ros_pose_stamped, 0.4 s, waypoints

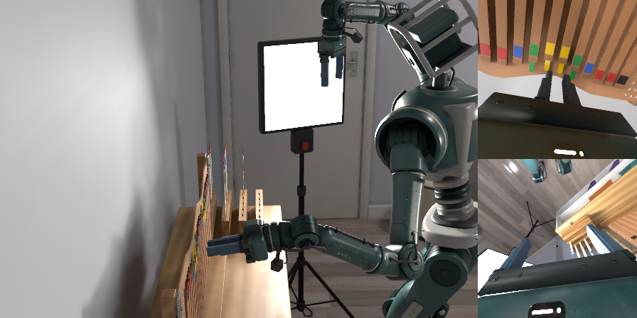R 352 -6 427, 0 0 -100, 0 100 0, 110. L 349 722 196, 87 47 -17, -47 88 0, 21. Base. Camera -302 1728 849, 47 -81 -35, -87 -49 -3
right_pose: {position: {x: 0.3521, y: -0.0058, z: 0.4270}, orientation: {x: 0.001, y: 1.000, z: 0.001, w: 0.000}}
right_gripper: {position: 0.1100}
left_pose: {position: {x: 0.3493, y: 0.7220, z: 0.1957}, orientation: {x: -0.187, y: 0.742, z: 0.156, w: 0.625}}
left_gripper: {position: 0.0207}
base: {forward: 0.0000, left: 0.0000, turn_left: 0.000}

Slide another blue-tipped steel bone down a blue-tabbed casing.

right_pose: {position: {x: 0.3525, y: -0.0058, z: 0.4271}, orientation: {x: 0.001, y: 1.000, z: 0.001, w: 0.000}}
left_pose: {position: {x: 0.4035, y: 0.5945, z: 0.2710}, orientation: {x: -0.187, y: 0.742, z: 0.157, w: 0.625}}
base: {forward: 0.0001, left: 0.0000, turn_left: 0.000}
